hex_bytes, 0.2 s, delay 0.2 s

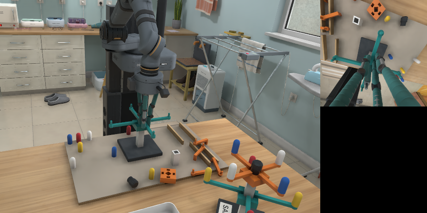R -16 488 882, -2 100 4, -11 4 -99, 18. Base. Camera 1467, 4 43 90, 100 -9 0

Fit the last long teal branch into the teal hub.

802803863800800800ED5800800800
